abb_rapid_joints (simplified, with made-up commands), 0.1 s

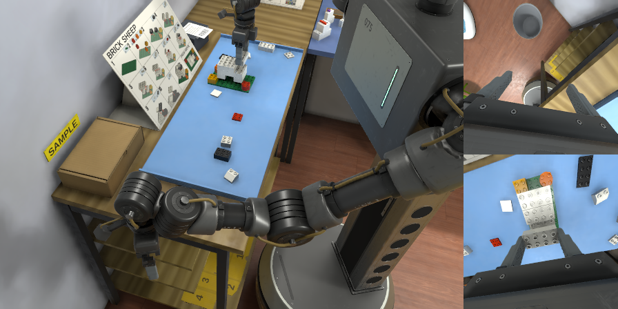R joints 96 92 -113 123 -75 -9 -31, 287 -534 132, 0 0 -100, -48 -88 0, 62. L joints 42 -9 1 69 -18 -113 22, 637 162 113, 0 0 -100, 0 -100 0, 110. Torso joints 804. Base. Camera 562 614 927, -14 -65 -75, -98 18 3
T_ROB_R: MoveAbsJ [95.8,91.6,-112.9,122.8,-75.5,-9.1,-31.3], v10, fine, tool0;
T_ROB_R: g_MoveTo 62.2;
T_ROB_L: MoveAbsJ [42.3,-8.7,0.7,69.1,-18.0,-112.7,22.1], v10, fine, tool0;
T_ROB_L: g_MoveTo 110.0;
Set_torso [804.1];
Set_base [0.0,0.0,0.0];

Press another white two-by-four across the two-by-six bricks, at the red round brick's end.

T_ROB_R: MoveAbsJ [93.8,91.6,-114.3,121.2,-72.5,-10.6,-33.6], v150, fine, tool0;
T_ROB_R: g_MoveTo 52.4;
T_ROB_L: MoveAbsJ [42.3,-8.7,0.7,69.2,-18.0,-112.8,22.1], v10, fine, tool0;
